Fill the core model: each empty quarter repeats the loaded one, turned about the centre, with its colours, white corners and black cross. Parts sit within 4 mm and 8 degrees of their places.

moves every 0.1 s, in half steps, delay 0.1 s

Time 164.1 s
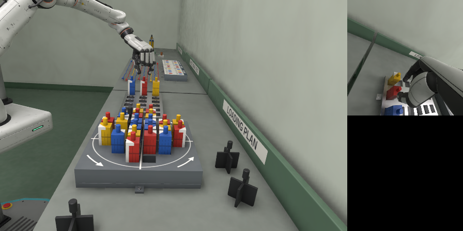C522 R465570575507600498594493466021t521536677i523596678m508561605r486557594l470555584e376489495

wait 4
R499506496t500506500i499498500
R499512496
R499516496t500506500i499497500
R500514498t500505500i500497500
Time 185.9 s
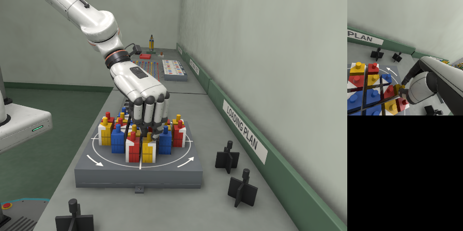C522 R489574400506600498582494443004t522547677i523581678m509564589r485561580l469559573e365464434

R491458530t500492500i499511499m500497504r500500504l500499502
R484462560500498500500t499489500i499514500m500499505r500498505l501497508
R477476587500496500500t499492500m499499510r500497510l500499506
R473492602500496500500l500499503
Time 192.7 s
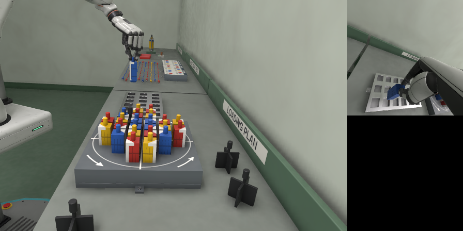C522 R454548560507600499594493466001t521549676i523578678m509563590r486560580l469560572e365473478

R536468400
R537474398
R537480398
R539484396m500501500r500501499
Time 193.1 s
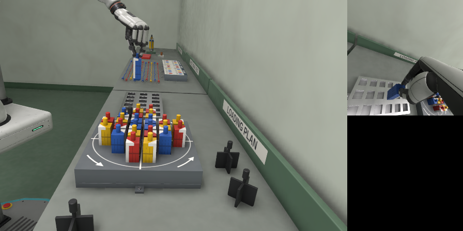C522 R462541538506600499594494466001t521549676i523578678m509563589r486560580l469560572e362467464

R539490396
R537494396
R537498396
R537498394
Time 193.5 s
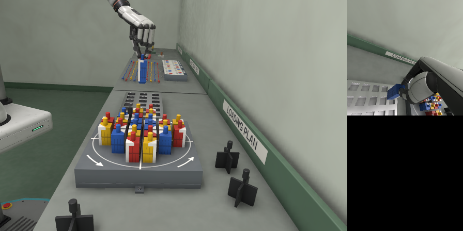C522 R471539515506600499594494466001t521549676i523578678m509564589r486561579l469560572e358463453

R539498396
R539496396
R539498396
R537496396
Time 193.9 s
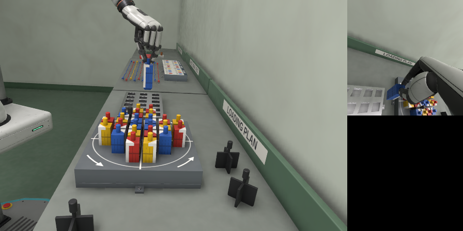C522 R479539492506600499594494466001t521549676i523578678m509564589r486561579l469560572e355462446

R537498396
R537496396
R537496396
R537498398
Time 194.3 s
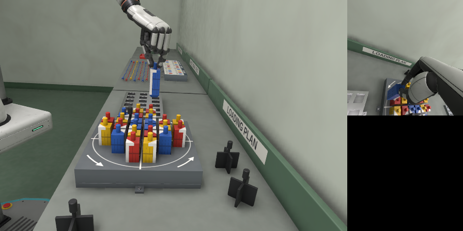C522 R488539470506600499594494466001t521549676i523578678m509564589r486561579l469560572e354462443

R533506409
R526514427
R516522451
R508524474
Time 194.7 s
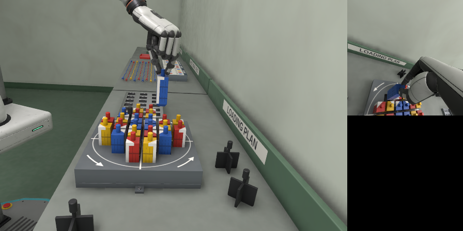C522 R495541450506600499594494466001t521549676i523578678m509564589r486561579l469560572e357462441

R501514492
R498502498500502498500
R498498500
hold
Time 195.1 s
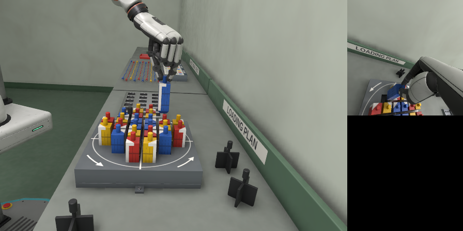C522 R496544446507600498594493465001t521549676i523578678m509564589r486561579l469560572e358462441

hold
hold
R496498499
hold
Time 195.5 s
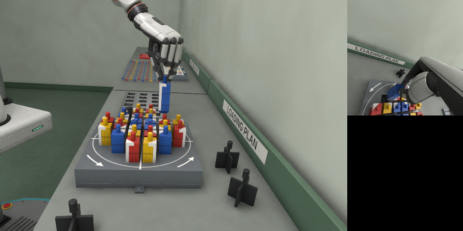C522 R496545447507600498593493465001t521549676i523578678m509564589r486561579l469560572e358462441

R496496499
hold
hold
hold
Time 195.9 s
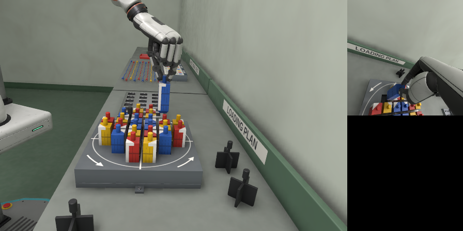C522 R496545447507600498593493465001t521549676i523578678m509564589r486561579l469560572e358462441

R502510500500502500500
R506526499500506500500
R504544499
R500554498
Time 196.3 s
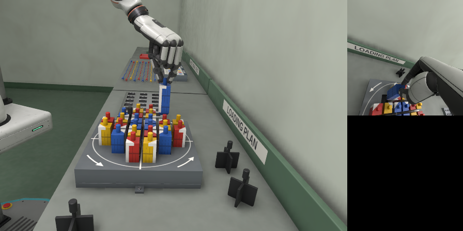C522 R497547447507600498593493463001t521549676i523578678m509564589r486561579l469560572e360463441

R498556498
R496554499
R496542499
R496530499
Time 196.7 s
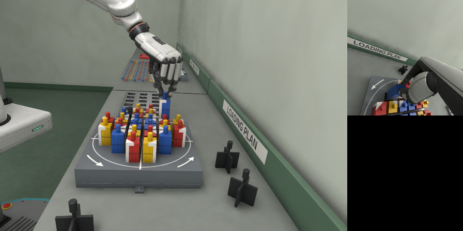C522 R497560447506600498593493463001t521549676i523578678m509564589r486561579l469560572e364464442

R498524498
R498526498
R498530498
R498532498
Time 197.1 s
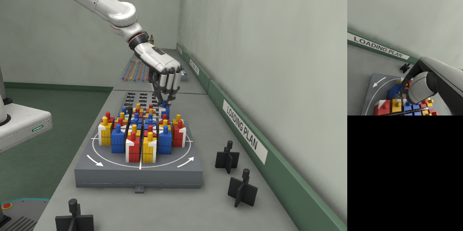C522 R497567447507600498593493463001t521549676i523578678m509564589r486561579l469560572e366464442

R498530498
R498524498
R496512499
hold
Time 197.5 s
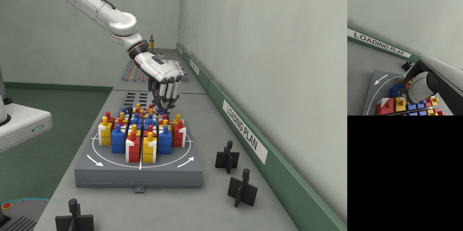C522 R497574447507600498593493463001t521549676i523578678m509564589r486561579l469560572e369465443

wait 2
R498498498t502512496i502489496
R498496498t501504499i501496499
Rt500499500i500501500
R500492498t500499500
R500480498t500498500i500502500
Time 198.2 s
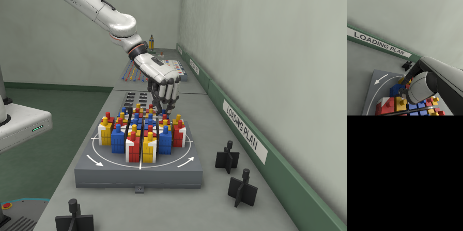C522 R497574447507600498593493463003t522547676i523579678m509564589r486561579l469560572e369465443

R505468495t500498500i499502500
R526462483500494500500t500495500i499507500m500499502r500499502l500499502
R552464471500488500500t500490500i498514500m500501505r500496504
R572476459502482500500t500491500i499514500m500500507r500498508l501497507
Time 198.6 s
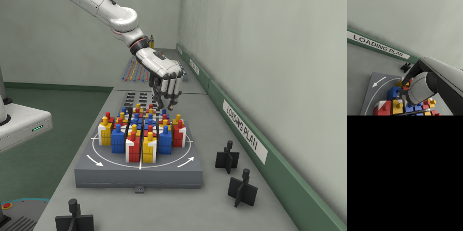C522 R500569445507600498593493464008t521544676i522582678m509564590r486560580l469559573e369465442

R583488453502480500500t500496500m500495508r500499506l502496506
R588496448502478498500m499498509r500500504l501498507
R589500450502478498500m499500507r500500503l501500505
R588504448499478496500m500500503r500500503
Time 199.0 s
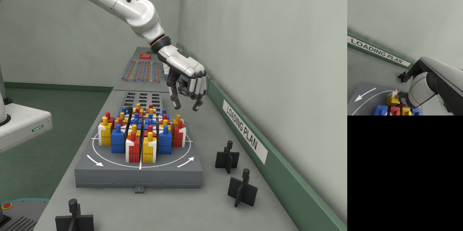C522 R517566436506600500598494479021t521536676i522596678m509561600r486558588l470555580e382470439

R588508448499478496500m500500503r500500503l500500502
R587518450501478496500r500500503
R583524453501478496500r500500503
R570532459501480496500l501500501
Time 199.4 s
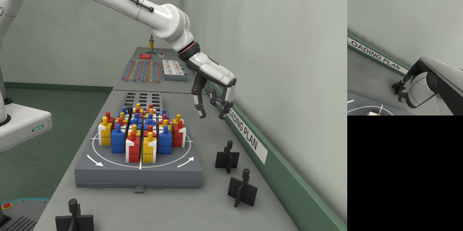C522 R537568425505600500600495496021t521537676i522597678m509561605r486557592l469555584e400482432

R553534468501486496500
R531534482501492496500
R515528491502496498500
R504516497
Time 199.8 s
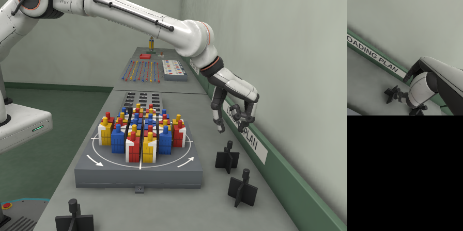C522 R549575418506600501600494508021t521537676i522597678m509561605r486558594l470555585e412496427

R500504498500500498500
hold
hold
R498506498500500498500t500502500i500496500
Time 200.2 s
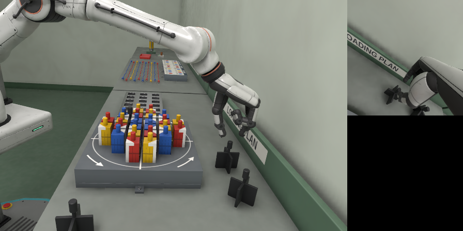C522 R550578418506600502599494509021t521537676i522597678m509561605r486558594l470555585e413497426

R495516497t500504500i500494500
R495522497t500504500i500494499
R495520497t500504500i500494499
R498520498t500503500i500495500
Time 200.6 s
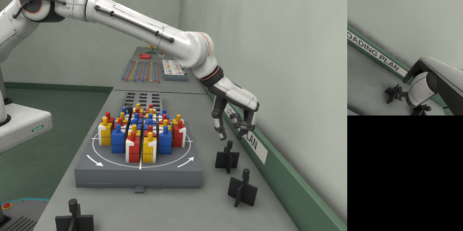C522 R550580418507600501599493509016t521539676i522593678m509561606r486558594l470555585e413497426

R498518498t500504500
R498516498i500496500
R498512498t500504500i501495500
Rt500504500i501495500
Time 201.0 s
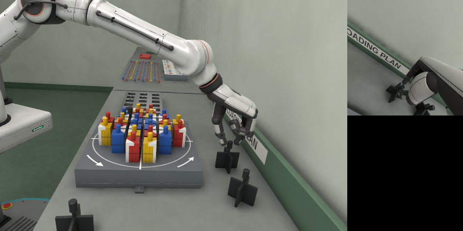C522 R550585417507600501599493509008t522544676i522586678m509561606r486558594l470555585e414499426

R496500501t499504500i500495500
Rt499504500i500495500
Rt500502499i500497499m500500499l500500499
Rt501506498i501493497m500500496r500500497l500500497
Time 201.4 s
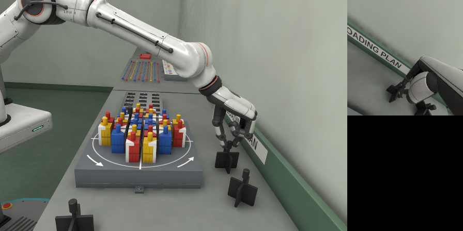C522 R550586417507600501599493509003t521548677i522582679m509562606r486558594l470555585e414499426

Rt502511497i502490496m500499495r500500496l501500496
R498494498m500500495r500500496l501501496
R498482498t501511497i501490497m500500495r500500496l501501496
R498464498i501490497m500500496r500500496l501501496
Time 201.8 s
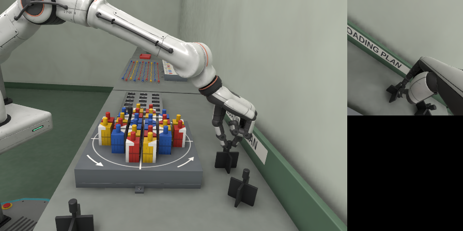C522 R550587417507600501599493509001t522548676i523581678m509561601r486557590l470556581e414499426

R494446501m500500496r500501496
R487432504m500500496r500501496l500501497
R473418509m500500496r499501496l500501497
R460410513m500500496r499501496l500501497
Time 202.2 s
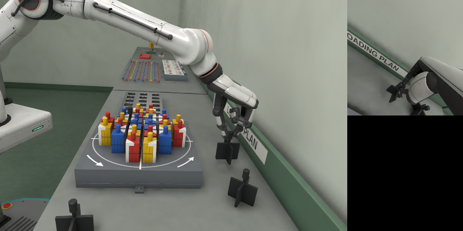C522 R549576418507600501599493508001t521548676i523581678m509562595r486558585l470557576e411495427

R445412520m500501496l500501497
R433420526m500501497r500502498l500501498
R424432529
R416442533m500501498r500502498
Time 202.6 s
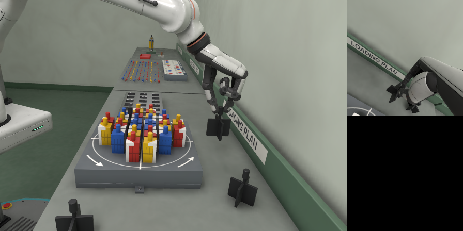C522 R540560421508600501599492508002t521548676i523581678m509563591r486559581l469559573e399482430

R408452534
R405460535
R401474537
R401484537
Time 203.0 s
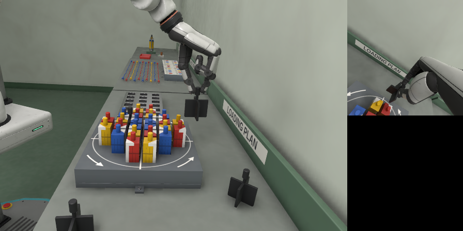C522 R519547430509600501599491508002t521548676i523581678m509564589r486561579l469559572e380469434

R407492534501500504500
R414496531
R429506526
R448512519
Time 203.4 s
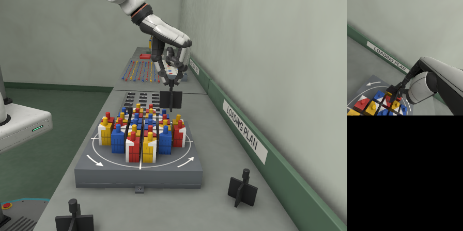C522 R499545438509600501599491508002t521548676i523581678m509564589r486561579l469559572e360463437

R468522512
R481528505
R492530501
R498528500
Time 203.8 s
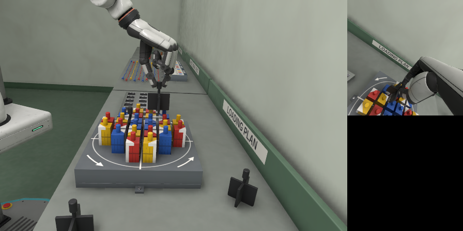C522 R492549441508600501599492508002t521548676i523581678m509564589r486561579l469559572e354462438

R498516498
hold
R498496498
hold
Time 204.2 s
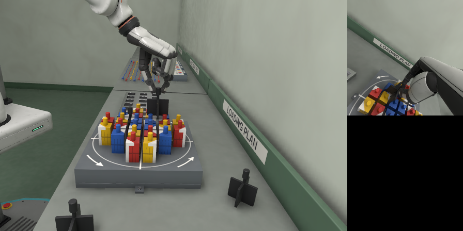C522 R492554441507600502599493508002t521548676i523581678m509564589r486561579l469559572e356462438

hold
hold
hold
R500500498500502500500
R502504498500504502500
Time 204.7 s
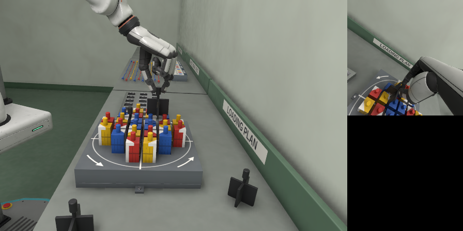C522 R492554441507600502599493508002t521548676i523581678m509564589r486561579l469559572e356462438

R500506498
R498508498
R498508498
R498508498
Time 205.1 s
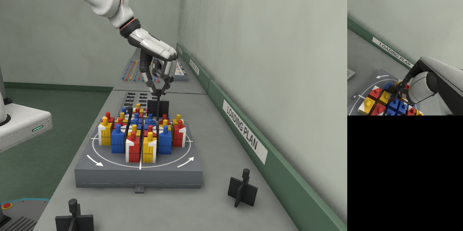C522 R492556441506600502600494506002t521548676i523581678m509564589r486561579l469559572e357462438

R498508498
R498508498
R498508500
R498508500
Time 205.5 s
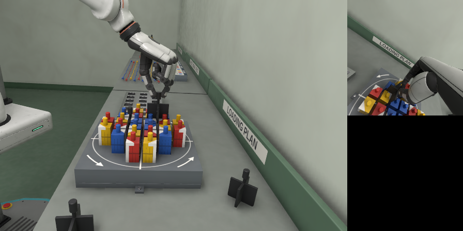C522 R492558441506600502600494506002t521548676i523581678m509564589r486561579l469559572e358462438

R498510498
R498510498
R498510498
R498508500
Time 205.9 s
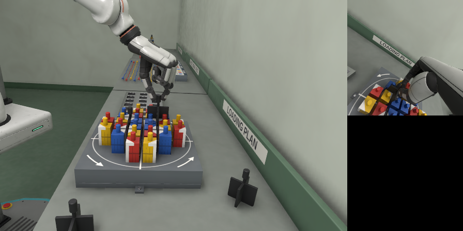C522 R492560441506600502600494506002t521548676i523581678m509564589r486561579l469559572e359462438

R498508498
R498510498
R498510498
R498508500
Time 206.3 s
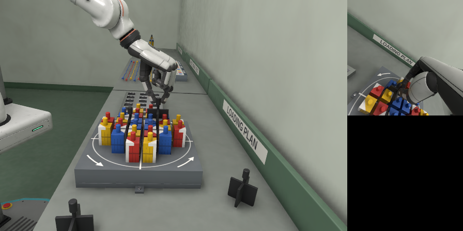C522 R492563441506600501600494506002t521548676i523581678m509564589r486561579l469559572e359463438

R498508500
R498510498
R498508498
R498508498
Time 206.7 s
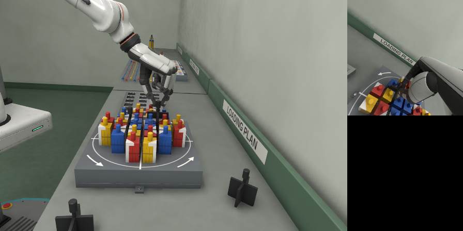C522 R492565441506600502600494506002t521548676i523581678m509564589r486561579l469559572e360463438

R498510498
R498510498
R498508500
R498508500
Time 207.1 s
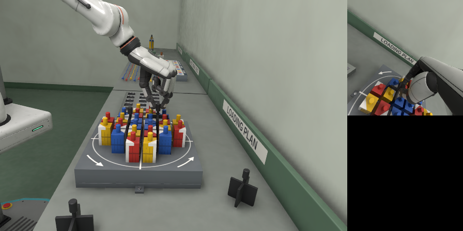C522 R492568441506600502600494506002t521548676i523581678m509564589r486561579l469559572e361463438

R498510498
R498510498
R498508498
R498506500
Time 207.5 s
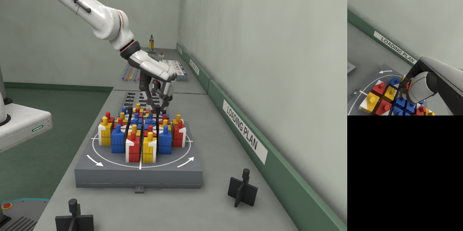C522 R492571441506600502600494507002t521548676i523581678m509564589r486561579l469559572e363463438

R498504498
hold
hold
hold
R498496500t501505499i501495499
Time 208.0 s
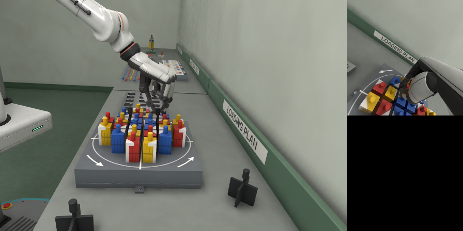C522 R492572441506600502600494506002t521548676i523581678m509564589r486561579l469559572e363463438

Rt500499500i500501500
R498494500
R498492498t500499500i500501500
R499480496t500498500i499502500
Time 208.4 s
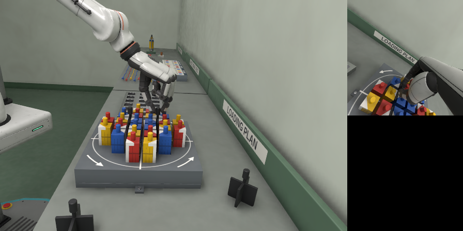C522 R492571441506600502600494506005t521547677i523582678m509564589r486561579l469559572e363463438

R505468491t500497500i499503500
R522462476500506498500t500492500i499511500m500500503r500499502l500499502
R543466456500512500500t500491500i499512500m500498510r500497509l501497508
R560478439500518500500t500494500i499509500m500499507r500498506l500498506
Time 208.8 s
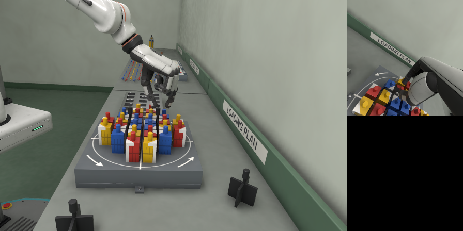C522 R494565438507600501600493505011t521543677i522587678m509564590r486560580l469559573e362463437

R571488427500522500500m499499509r500499503l500499503
R572496425500524500500m499499508r500500503l501498504
R572498425498524498500
R575498426497524496500r500500503
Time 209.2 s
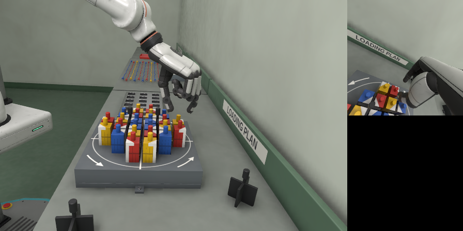C522 R511563421505600501599495487021t521536677i521596678m509561603r486558588l469555581e375467434

R575500426497524496500m500501502r500500503l501500502
R574502424497526496500r500500503
R572504425497526496500r500500503l500501502
R573510427497524496500r500499502
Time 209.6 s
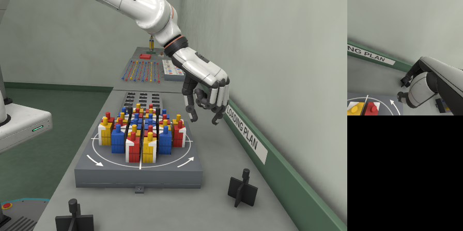C522 R528563405506600500595494469021t521536677i521596678m509562605r486558592l470554584e390475430

R573516427498524498500
R571524429498524498500
R567530432497524496500
R557538441497520496500
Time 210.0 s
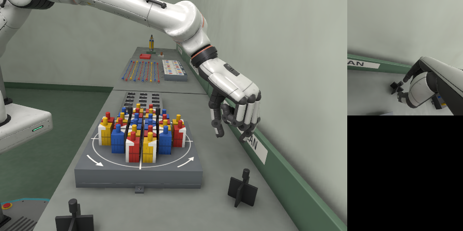C522 R543567389505600499588495452021t521536677i521596678m509562605r486557594l470555585e406489425

R543540456497516496500
R528538473495510497500i501500500r499500500
R514530487497506496500m499500500
R504516497
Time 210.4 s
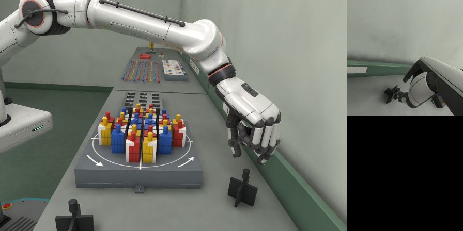C522 R552576380506600497582494443021t521536677i522597678m509562605r486557594l470555585e417505421

R500504500498500498500
hold
hold
R496508499t500503500i499496500
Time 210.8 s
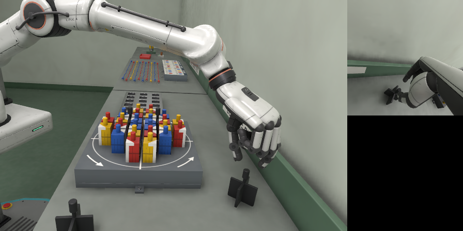C522 R552577380506600496582493443021t521536677i523596678m508562605r485557594l470555585e418506421

R496518499t500505500i499494500
R495522497t500505500i500494500
R495520497502500500500t500505500i501493499
R496520499t500504500i501493499
